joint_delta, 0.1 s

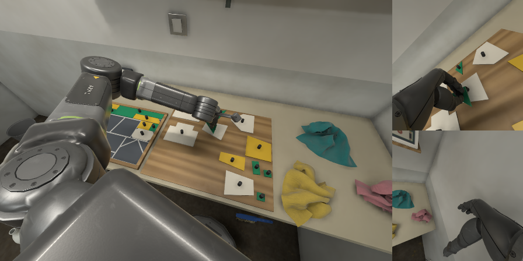R joints 159 58 -104 75 -94 115 -145, 350 -465 622, 0 0 -100, 87 -50 0, 96, tips 15 -12 123, 21 106 124, 4 106 125, -13 107 122, -28 104 102. L joints 80 51 -103 115 35 -73 95, 468 221 73, 2 1 -100, -96 -27 -3, 4, tips 15 -36 124, 25 -53 126, 6 -57 125, -10 -42 56, -22 -42 51. Torso joints 366. Base. Head 33 52. Camera 56 40 601, 51 34 -79, 55 -84 0

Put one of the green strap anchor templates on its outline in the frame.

R501499500499500501499500 L492631479604463514502496t502487495i498508497m500507497r499498499l501500500 B500500500
